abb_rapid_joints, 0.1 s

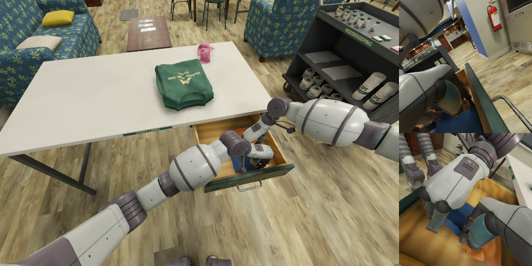R joints 78 54 -81 93 95 -64 -70, 600 -273 714, -3 -20 -98, -20 96 -19, 0, tips 23 42 153, 30 62 155, 6 61 153. L joints 47 8 -58 96 45 -55 -21, 504 -294 719, -2 -24 -97, -21 95 -23, 0, tips 21 -43 154, 31 -62 155, 6 -65 155. Torso joints 475. Base. Head 0 55. Camera 191 0 1426, 57 0 -82, 0 -100 0
T_ROB_R: MoveAbsJ [78.3,54.4,-81.3,93.1,95.3,-63.9,-69.7], vmax, fine, tool0;
T_ROB_R: g_MoveTo 0.0;
T_ROB_R: Set_thumb [23.1,41.6,153.5];
T_ROB_R: Set_index [30.1,61.9,154.7];
T_ROB_R: Set_middle [6.1,60.9,153.2];
T_ROB_L: MoveAbsJ [47.5,7.9,-58.1,95.9,44.8,-54.8,-20.8], vmax, fine, tool0;
T_ROB_L: g_MoveTo 0.3;
T_ROB_L: Set_thumb [20.8,-42.7,153.8];
T_ROB_L: Set_index [30.8,-61.8,154.7];
T_ROB_L: Set_middle [5.7,-64.9,154.5];
Set_torso [475.1];
Set_base [0.0,0.0,0.0];
Set_head [0.0,55.0];

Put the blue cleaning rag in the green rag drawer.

T_ROB_R: MoveAbsJ [78.3,54.4,-81.2,92.9,95.3,-64.0,-69.8], vmax, fine, tool0;
T_ROB_R: Set_thumb [22.9,60.0,147.4];
T_ROB_R: Set_index [29.0,49.5,149.4];
T_ROB_R: Set_middle [6.5,58.8,151.9];
T_ROB_L: MoveAbsJ [47.4,7.8,-58.1,95.8,44.7,-54.7,-20.8], vmax, fine, tool0;
T_ROB_L: g_MoveTo 0.0;
T_ROB_L: Set_thumb [23.6,-62.2,147.8];
T_ROB_L: Set_index [29.2,-48.9,149.7];
T_ROB_L: Set_middle [6.2,-60.4,152.3];
Set_base [0.1,0.1,0.0];
Set_head [0.0,54.9];
